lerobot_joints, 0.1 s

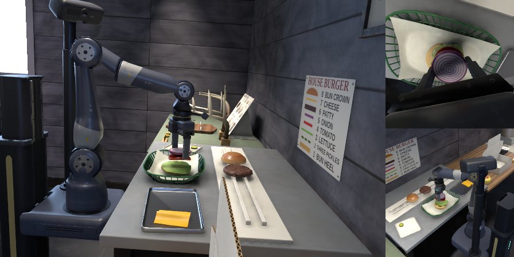R joints -8 5 98 0 77 -22, 381 46 79, 0 -1 -100, 52 -86 1, 75. Torso joints 349. Base. Camera 444 -1068 391, -2 98 -19, 100 3 6
{"j1.pos": -8.4, "j2.pos": 5.4, "j3.pos": 97.9, "j4.pos": -0.4, "j5.pos": 76.7, "j6.pos": -22.5, "grip.pos": 68, "t1.pos": 348.8, "forward.pos": 0.0, "left.pos": 0.0, "turn_left.pos": 0.0}

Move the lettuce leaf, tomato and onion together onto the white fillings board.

{"j1.pos": -6.4, "j2.pos": 7.3, "j3.pos": 95.9, "j4.pos": -0.5, "j5.pos": 76.9, "j6.pos": -22.8, "grip.pos": 65, "t1.pos": 348.9, "forward.pos": 0.1, "left.pos": 0.0, "turn_left.pos": 0.0}
